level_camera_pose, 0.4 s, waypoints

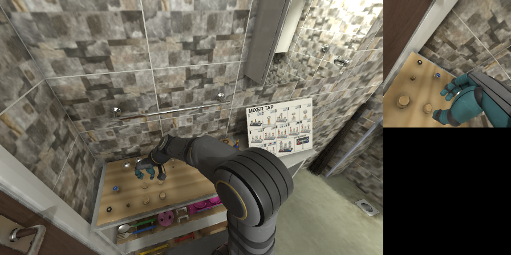R -183 543 354, -4 100 1, -98 -4 17, 27, tips 13 20 105, 20 59 106, 6 59 105. Camera 668, 0 63 78, 100 0 0
R454636338496600501402496517027t500500500i500500500m500500500

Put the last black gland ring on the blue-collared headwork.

R417651317496600500401496491027
